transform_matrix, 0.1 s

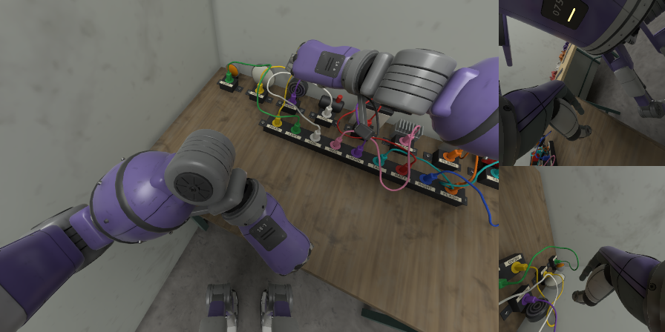R 549 -117 184, 79 -3 -61, 20 95 22, 13, tips 15 27 125, 15 67 125, 7 44 74, -10 40 66. L 205 -68 95, 16 -38 -91, 83 55 -8, 15, tips 15 -26 124, 15 -67 126, 6 -44 75, -10 -40 66. Base. Head 0 62. Camera 155 0 482, 47 0 -88, 0 -100 0
right matrix: -0.574 0.202 0.794 0.549 0.297 0.954 -0.028 -0.117 -0.763 0.220 -0.608 0.184; gripper: 0.013; thumb: 0.015 0.027 0.125; index: 0.015 0.067 0.125; middle: 0.007 0.044 0.074; ring: -0.010 0.040 0.066
left matrix: -0.535 0.829 0.165 0.205 0.739 0.553 -0.384 -0.068 -0.409 -0.083 -0.909 0.095; gripper: 0.015; thumb: 0.015 -0.026 0.124; index: 0.015 -0.067 0.126; middle: 0.006 -0.044 0.075; ring: -0.010 -0.040 0.066
base: 0.000 0.000 0.000
head: 0.001 1.080

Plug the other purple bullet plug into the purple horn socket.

right matrix: -0.631 0.173 0.756 0.527 0.264 0.964 0.000 -0.105 -0.729 0.200 -0.655 0.231; gripper: 0.018; thumb: 0.015 0.025 0.125; index: 0.015 0.069 0.125; middle: 0.007 0.043 0.074
left matrix: -0.535 0.829 0.165 0.205 0.739 0.553 -0.384 -0.067 -0.409 -0.083 -0.909 0.095; gripper: 0.014; index: 0.015 -0.068 0.126
